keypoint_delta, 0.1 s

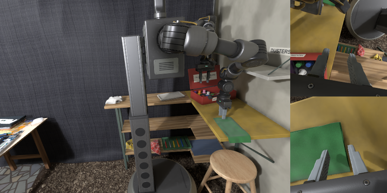R 475 519 893, 0 100 0, 3 0 100, 37. L 384 302 1005, 0 100 0, -100 0 0, 37. Base. Camera 548, -3 36 93, 100 8 0

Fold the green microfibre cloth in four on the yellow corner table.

R500510500500500500500500500 L500500500
